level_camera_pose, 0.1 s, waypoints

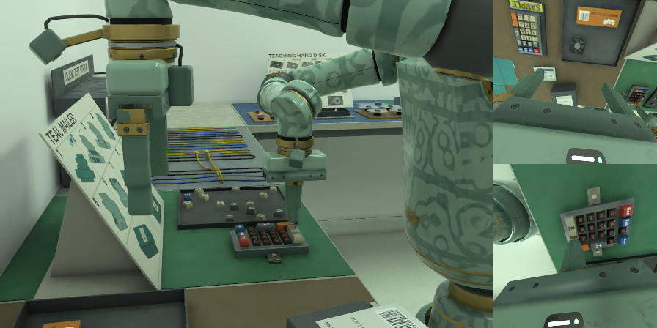R 87 350 890, -1 100 0, -98 -1 -18, 0. L -96 152 478, 0 100 0, -3 0 100, 110. Base. Camera 408, 0 27 96, 100 0 0
R522588473499600500402499482000 L476538370500600500497500600110 B500500500

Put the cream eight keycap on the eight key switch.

R519585478499600500402499482019 L476538369 B500499500
